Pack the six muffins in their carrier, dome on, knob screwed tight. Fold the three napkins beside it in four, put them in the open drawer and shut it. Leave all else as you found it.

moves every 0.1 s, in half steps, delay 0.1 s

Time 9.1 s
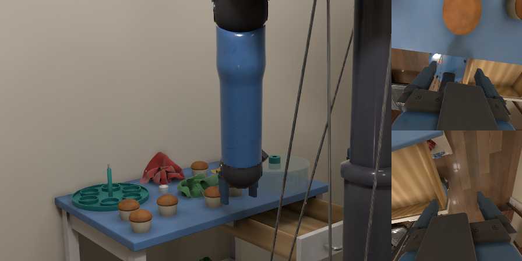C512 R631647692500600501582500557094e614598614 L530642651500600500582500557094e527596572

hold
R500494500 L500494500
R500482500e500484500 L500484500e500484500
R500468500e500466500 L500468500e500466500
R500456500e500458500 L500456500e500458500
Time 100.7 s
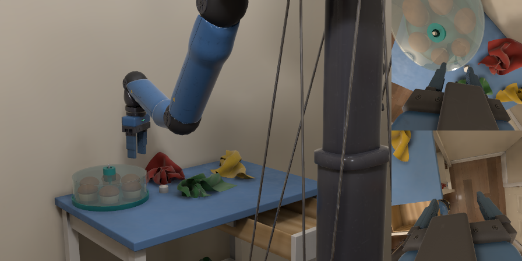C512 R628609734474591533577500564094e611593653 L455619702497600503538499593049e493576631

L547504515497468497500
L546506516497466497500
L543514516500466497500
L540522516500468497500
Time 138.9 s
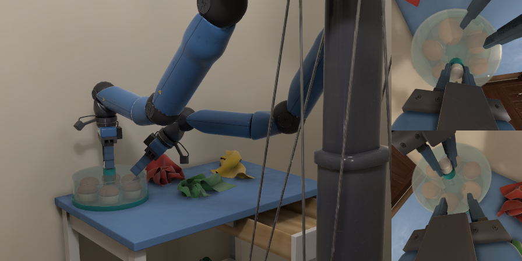C512 R452629694430570513518500598050e567583659 L430626694500600500522500402030e480569632

L500494500500532500500
hold
hold
L500494500500522500500
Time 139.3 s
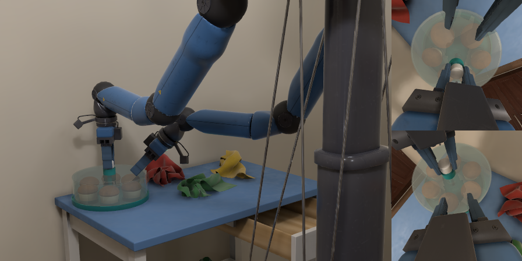C512 R452629694430570513518500598050e567583659 L430626694500600500497500400030e480569632

L500494500500546500500
L500494500500556500500
L500494500500556500500
L500494500500554500500
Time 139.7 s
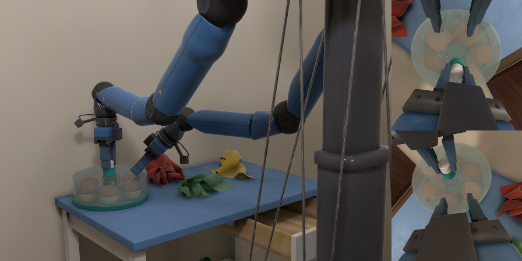C512 R452629694430570513518500598050e567583659 L430626694500600500464500407030e480569632

L500494500500550500500
L500494500500532500500
hold
hold
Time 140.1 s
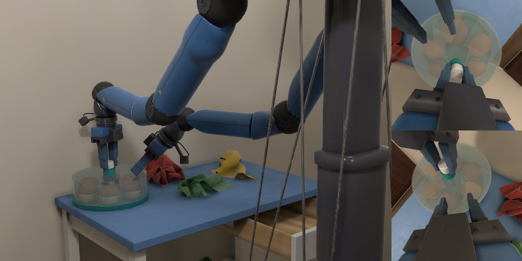C512 R452629694430570513518500598050e567583659 L430626694500600500439500421030e480569632

L500494500500500500513
hold
hold
hold
hold
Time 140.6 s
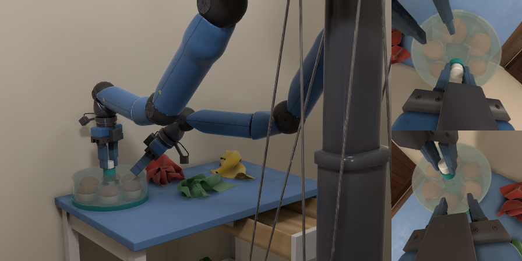C512 R452629694430570513518500598050e567583659 L430625695500600500438500421044e480569632

hold
L502502499
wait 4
L500502500
L500504500
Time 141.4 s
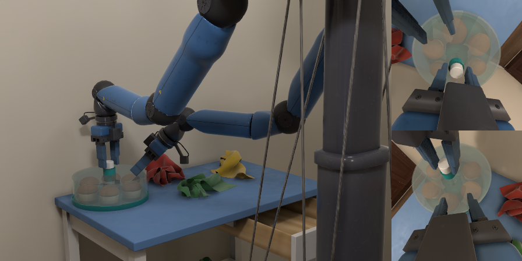C512 R452629694430570513518500598050e567583659 L431625694500600500439500421043e480569632

hold
hold
hold
L500500500500458500500
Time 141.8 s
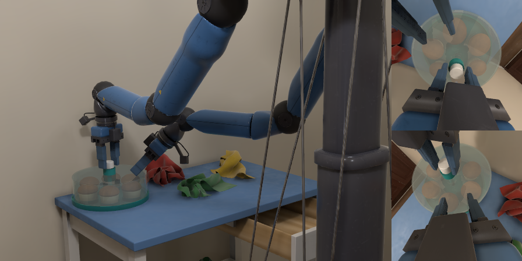C512 R452629694430570513518500598050e567583659 L431626694500600500439500421043e480569632

L500500500500414500500
L500500500500400500500
L500500500500400500500
L500500500500400500500
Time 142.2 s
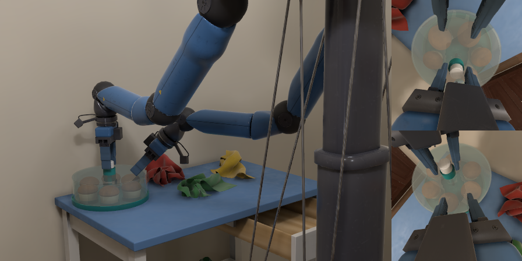C512 R452629694430570513518500598050e567583659 L431626694500600500504500400043e480569632

L500500500500400500500
L500500500500400500500
L500500500500400500500
L500500500500400500500
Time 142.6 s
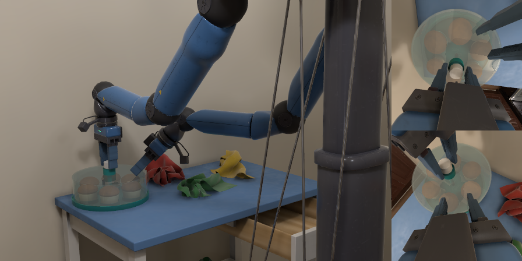C512 R452629694430570513518500598050e567583659 L431626694500600500573500431043e480569632

L500500500500400500500
L500500500500400500500
L498500501500400500500
L498500501500400500500
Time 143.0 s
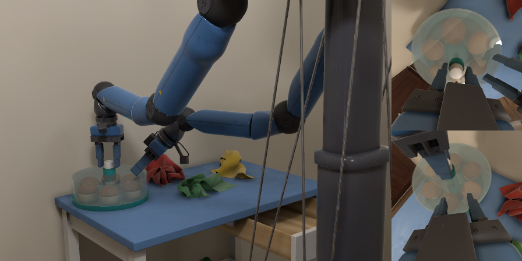C512 R452629694430570513518500598050e567583659 L431626694500600500600500491043e480569632

L500498500500400500500
L500498500500400500500
L500500500500400500500
L500500500502402499500
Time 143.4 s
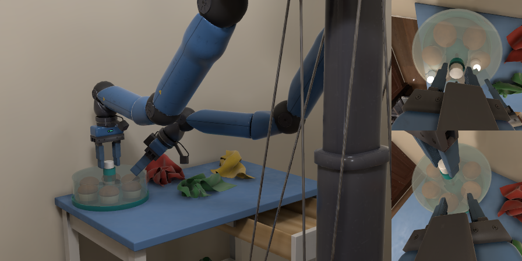C512 R452629694430570513518500598050e567583659 L431626694500600500578500563043e480569632

L500500500502400499500
L500500500500400500500
L500500500500400500500
L500500500500400500500
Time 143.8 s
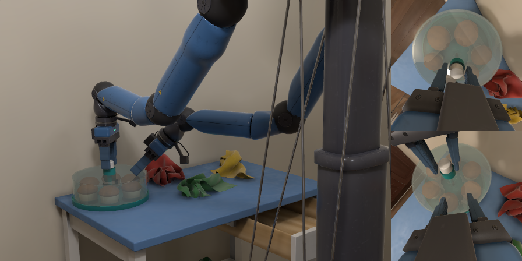C512 R452629694430570513518500598050e567583659 L431626694500600500503500600043e480569632

L500500500500400500500
L500500500500402500500
L500500500500402500500
L500500500500400500500
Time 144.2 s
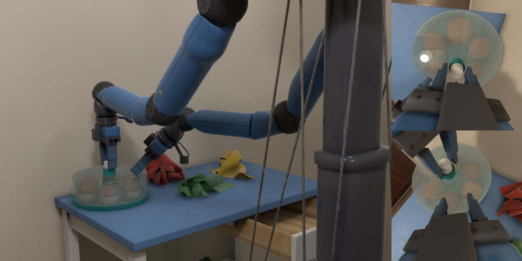C512 R452629694430570513518500598050e567583659 L431626694500600500433500574043e480569632

L500500500500400500500
L500500500500400500500
L500500500500400500500
L498500501500400500500
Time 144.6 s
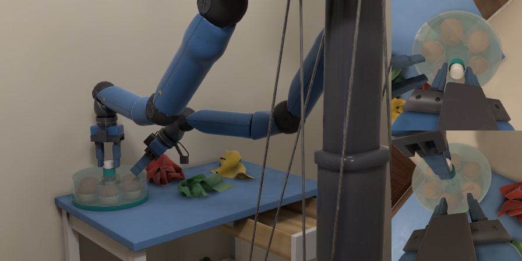C512 R452629694430570513518500598050e567583659 L431626694500600500400500506043e480569632

L498500501500408500500
L500500500500442500500
hold
hold
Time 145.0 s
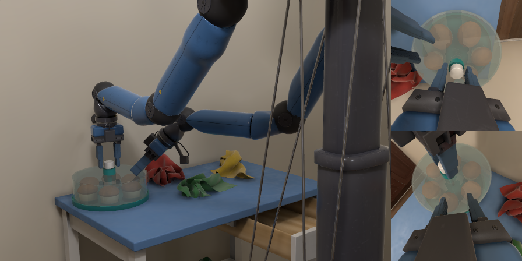C512 R452629694430570513518500598050e567583659 L431626694500600500407500462043e480569632

L500500500500500500500
hold
L500500500500500500460
L500500500500500500460
L500500500500500500460
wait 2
L500498500500500500468
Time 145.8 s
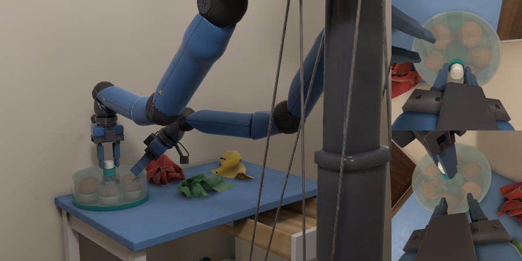C512 R452629694430570513518500598050e567583659 L430626694500600500407500462031e480569632

hold
hold
L500498500500524500500
L500498500500550500500
L500498500500556500500
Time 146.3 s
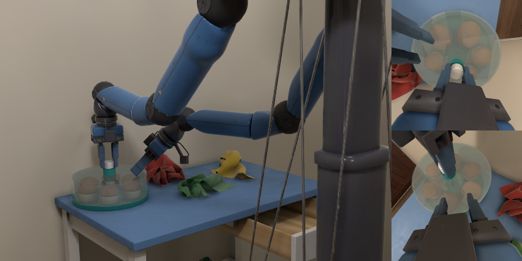C512 R452629694430570513518500598050e567583659 L430626694500600500403500474030e480569632

L500498500500556500500
L500498500500556500500
L500498500500552500500
L500498500500532500500
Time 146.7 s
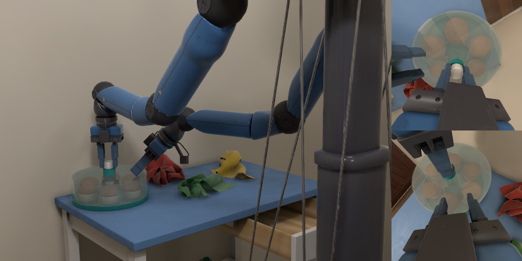C512 R452629694430570513518500598050e567583659 L430626694500600500401500517030e480569632

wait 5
L500496500
hold
hold
L500496500500524500500
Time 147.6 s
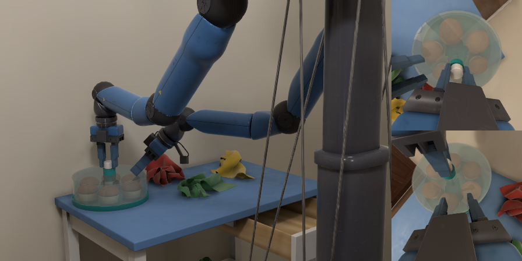C512 R452629694430570513518500598050e567583659 L430626694500600500403500526030e480569632

L500496500500548500500
L500496500500556500500
L500496500500556500500
L501496502500556500500
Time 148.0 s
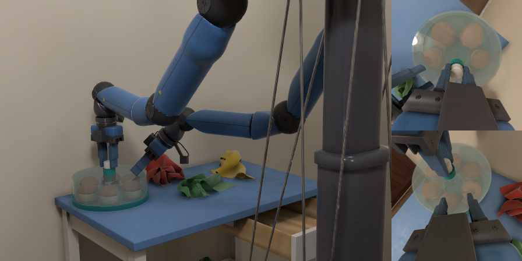C512 R452629694430570513518500598050e567583659 L430626694500600500421500561030e480569632

L501496502500552500500
L500496500500532500500
L500496500500512500500
hold
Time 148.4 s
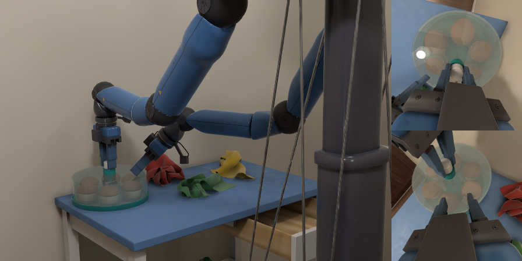C512 R452629694430570513518500598050e567583659 L430626694500600500439500579030e480569632

hold
L500496500500524500500
L500496500500548500500
L501496502500554500500
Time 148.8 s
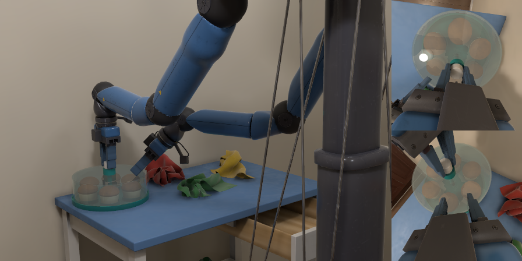C512 R452629694430570513518500598050e567583659 L430626694500600500455500589030e480569632

L501496502500556500500
L500496500500556500500
L500496500500552500500
L500496500500532500500
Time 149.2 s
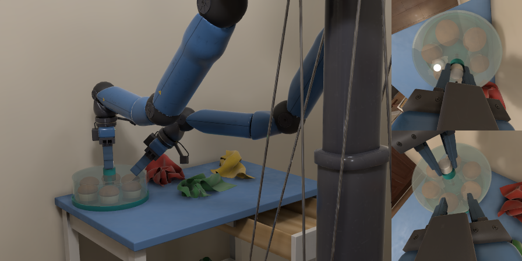C512 R452629694430570513518500598050e567583659 L430626694500600500495500600030e480569632

hold
hold
L500496500500526500500
L502496499500552500500
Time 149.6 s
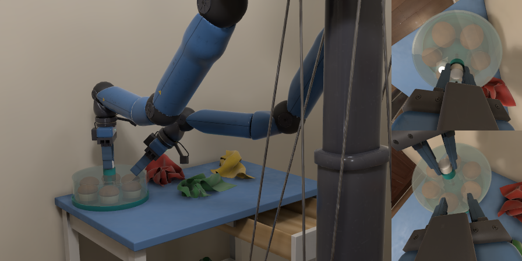C512 R452629694430570513518500598050e567583659 L430626694500600500508500600030e480569632

L502496499500560500500
L502496499500560500500
L502496499500560500500
L502496499500556500500
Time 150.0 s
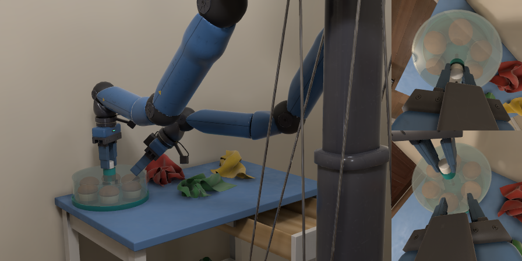C512 R452629694430570513518500598050e567583659 L430626694500600500551500586030e480569632

L502496499500534500500
L502496499500512500500
hold
hold
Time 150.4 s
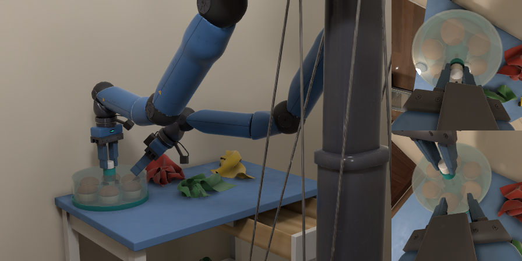C512 R452629694430570513518500598050e567583659 L430626694500600500564500576030e480569632

L502496499500524500500
L502496499500550500500
L502496499500560500500
L502496499500560500500
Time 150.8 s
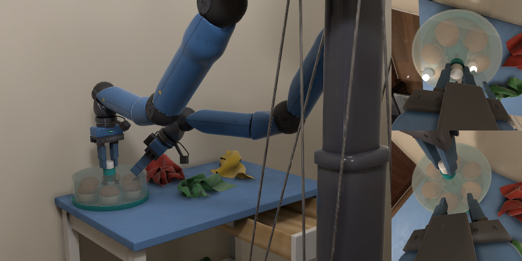C512 R452629694430570513518500598050e567583659 L430626694500600500585500553030e480569632

L502496499500560500500
L502496499500556500500
L502496499500534500500
L502496499500512500500
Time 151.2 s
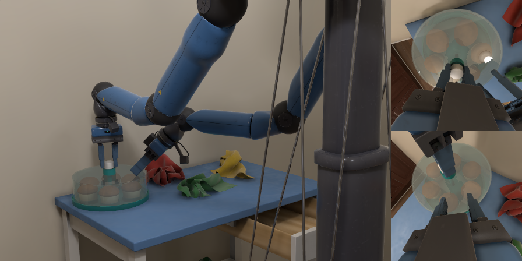C512 R452629694430570513518500598050e567583659 L430626694500600500598500518030e480569632

hold
hold
L502496499500526500500
L502496499500552500500
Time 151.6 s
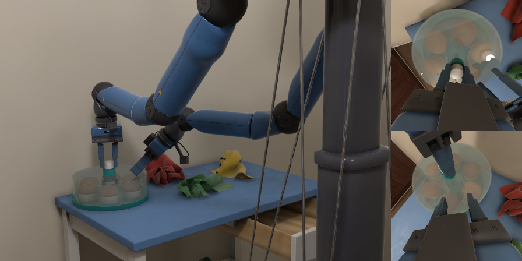C512 R452629694430570513518500598050e567583659 L430626694500600500600500509030e480569632

L502496499500558500500
L502494499500560500500
L500494500500562500500
L500494500500556500500
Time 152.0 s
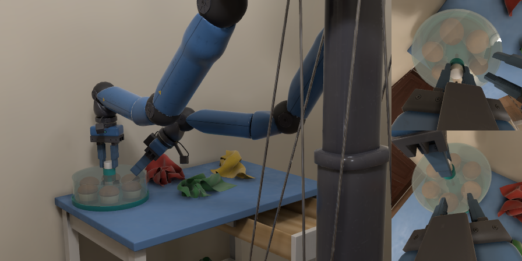C512 R452629694430570513518500598050e567583659 L430626694500600500593500464030e480569632

L500494500500534500500
hold
hold
L500494500500520500500
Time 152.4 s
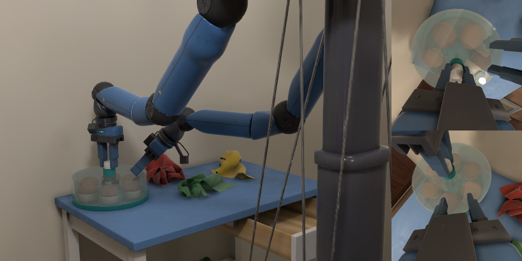C512 R452629694430570513518500598050e567583659 L430626694500600500587500450030e480569632

L500494500500540500500
L500494500500544500500
L500494500500544500500
L500494500500546500500
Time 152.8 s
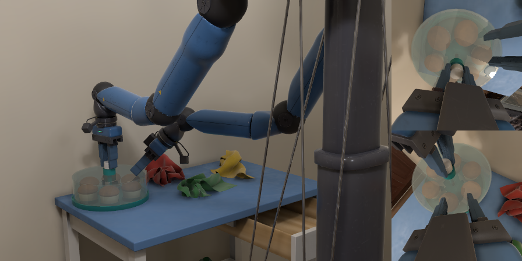C512 R452629694430570513518500598050e567583659 L431626694500600500567500425030e480569632

L500494500500546500500
L500494500500544500500
L500494500500542500500
L500494500500526500500
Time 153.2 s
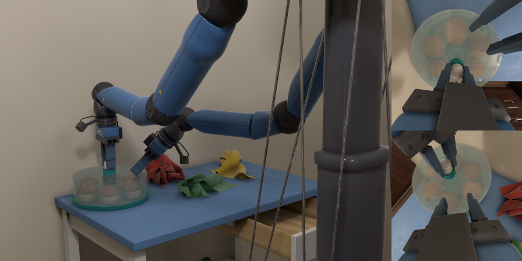C512 R452629694430570513518500598050e567583659 L431626694500600500537500407030e480569632

hold
hold
L500494500500520500500
L500494500500540500500
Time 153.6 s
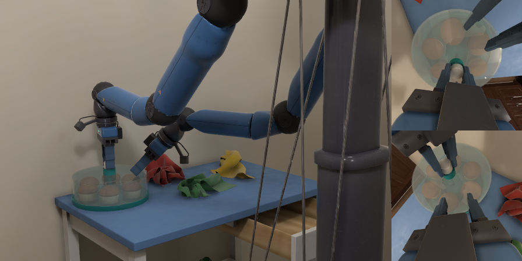C512 R452629694430570513518500598050e567583659 L431626694500600500528500404030e480569632

L500494500500544500500
L500494500500544500500
L500494500500546500500
L500494500500546500500
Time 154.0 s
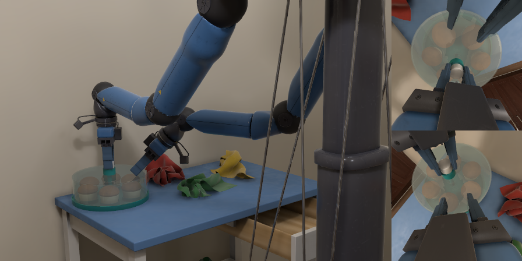C512 R452629694430570513518500598050e567583659 L431626694500600500494500400030e480569632

L500494500500544500500
L500494500500542500500
L500494500500526500500
hold
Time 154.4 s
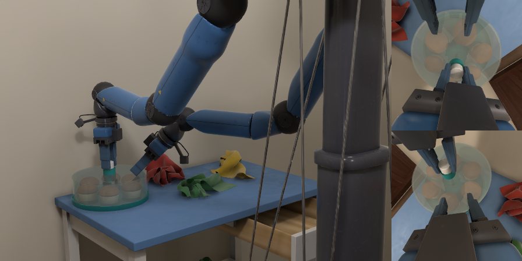C512 R452629694430570513518500598050e567583659 L431626694500600500467500406030e480569632

hold
L500494500500518500500
L500494500500536500500
L500494500500542500500
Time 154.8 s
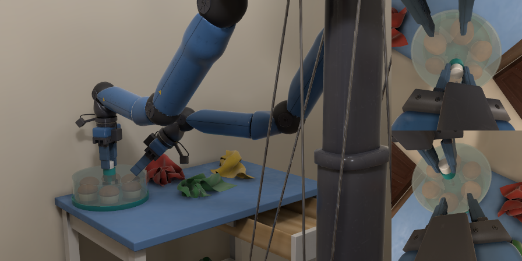C512 R452629694430570513518500598050e567583659 L431626694500600500457500410030e480569632

L500494500500540500500
L500494500500526500500
hold
hold
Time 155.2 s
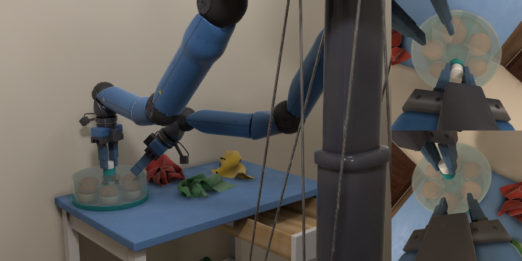C512 R452629694430570513518500598050e567583659 L431626694500600500437500423030e480569632

L500494500500500500513
hold
hold
hold
hold
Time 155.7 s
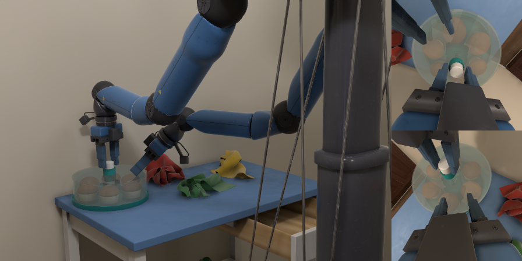C512 R452629694430570513518500598050e567583659 L430625694500600500437500423043e480569632

hold
hold
hold
hold
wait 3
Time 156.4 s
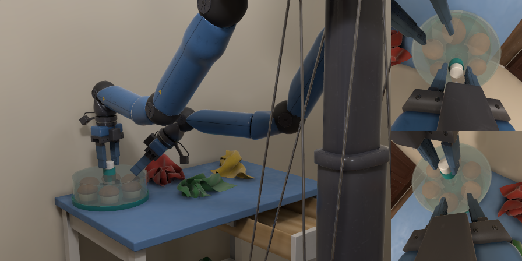C512 R452629694430570513518500598049e567583659 L431625694500600500437500423043e480569632

L500502500
hold
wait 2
L500500500500456500500
L500500500500414500500
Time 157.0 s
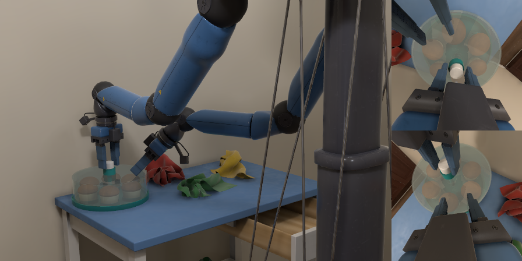C512 R452629694430570513518500598049e567583659 L431626694500600500440500420043e480569632

L500500500500402500500
L500500500500400500500
L500500500500400500500
L498500501500400500500
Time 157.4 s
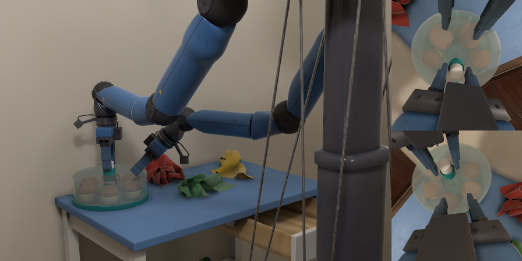C512 R452629694430570513518500598049e567583659 L431626694500600500512500401043e480569632

L498500501500400500500
L500498500500400500500
L500498500500400500500
L500500500500400500500
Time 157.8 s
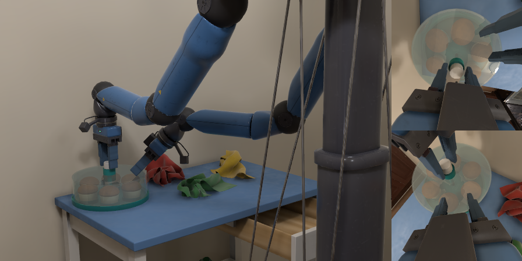C512 R452629694430570513518500598049e567583659 L430626694500600500577500437043e480569632

L500500500500400500500
L500500500500400500500
L500500500500400500500
L500500500500400500500
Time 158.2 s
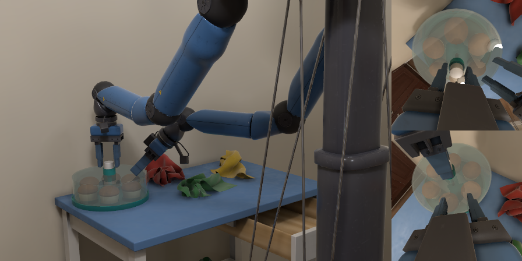C512 R452629694430570513518500598049e567583659 L430626694500600500600500508043e480569632

L500500500500400500500
L500500500502400499500
L500500500502400499500
L500500500500402500500
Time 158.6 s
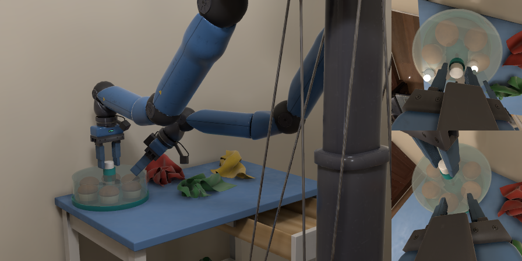C512 R452629694430570513518500598049e567583659 L430626694500600501566500575043e480569631

L500500500500402500500
L500500500500400500500
L500500500500400500500
L500500500500400500500
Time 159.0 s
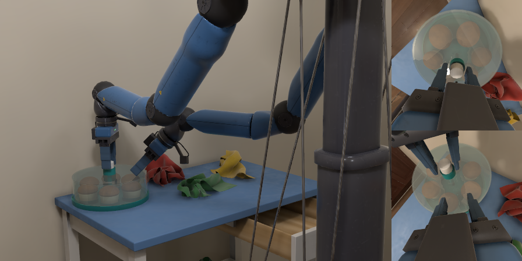C512 R452629694430570513518500598049e567583659 L431626694500600500495500600043e480569631

L498500501500400500500
L498500501502400499500
L500500500502400499500
L500500500500400500500
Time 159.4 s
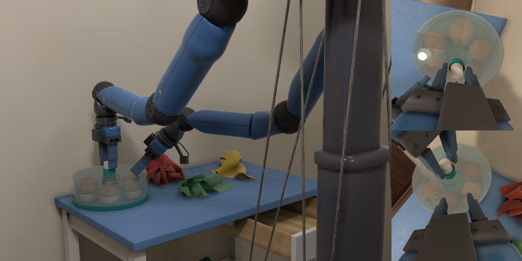C512 R452629694430570513518500598049e567583659 L430626694500600500427500569043e480569632

L500500500500400500500
L500500500500400500500
L500500500500400500500
L500500500500408500500
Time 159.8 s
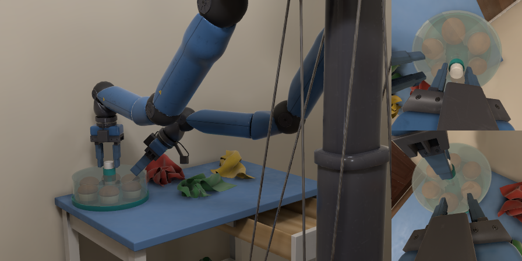C512 R452629694430570513518500598049e567583659 L430626694500600500400500499043e480569632

L500500500500444500500
L500500500500480500500
hold
hold
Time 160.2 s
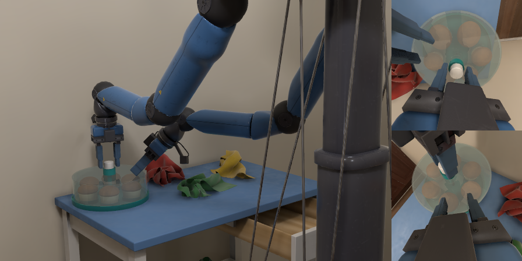C512 R452629694430570513518500598049e567583659 L431626694500600500407500464043e480569632

L500500500500500500460
L500500500500500500460
L500500500500500500460
hold
L500500500500500500463
hold
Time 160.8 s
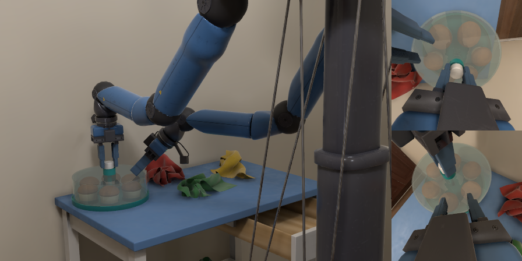C512 R452629694430570513518500598049e567583659 L430626694500600500407500464031e480569631

hold
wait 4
L500500500500520500500
L500500500500540500500
L500500500500546500500
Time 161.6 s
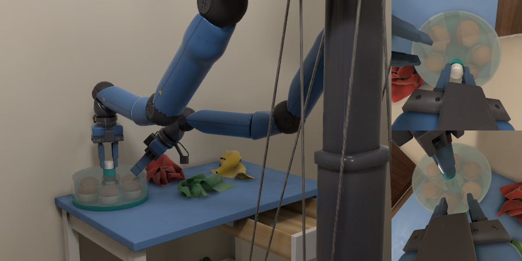C512 R452629694430570513518500598049e567583659 L430626694500600500402500478030e480569631

L500500500500546500500
L501500502500546500500
L501500502500544500500
L501500502500544500500
